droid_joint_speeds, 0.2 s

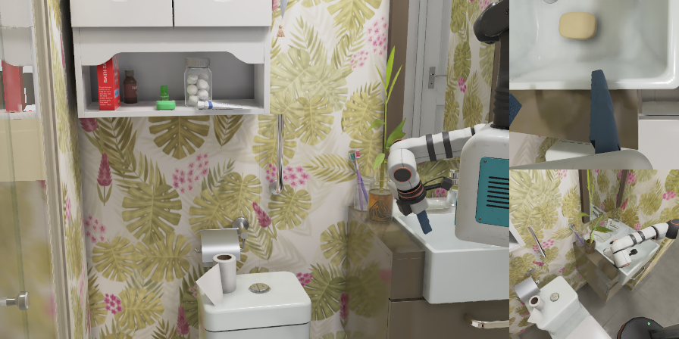R joints -15 87 103 -121 96 151, 283 -450 152, -22 -47 -85, -71 67 -19, 96. Torso joints 788. Camera -78 1199 707, 45 -86 -24, -89 -46 0

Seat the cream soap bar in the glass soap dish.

[-0.56, 0.04, -0.53, 0.24, -0.36, 0.02, 0.00, 0.023]
